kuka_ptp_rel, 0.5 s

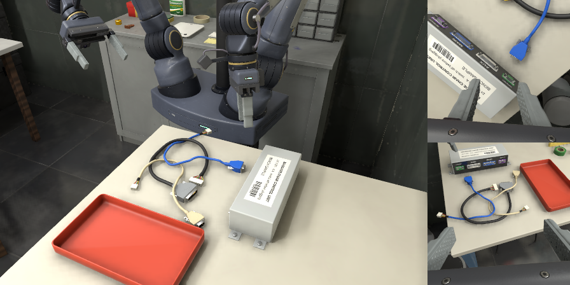R joints -5 8 0 103 39 63 78, 429 -70 1143, 13 81 -57, 99 -8 11, 110. L joints 36 -7 35 115 -31 64 143, 355 318 1058, 14 21 -97, -71 -66 -25, 46. Torso joints 500. Camera 970 656 1487, -67 -47 -58, -57 82 0

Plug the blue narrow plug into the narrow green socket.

L: PTP_REL {A1 -6.90, A2 15.93, A3 6.05, A4 -1.11, A5 -14.62, A6 12.81, A7 6.79}
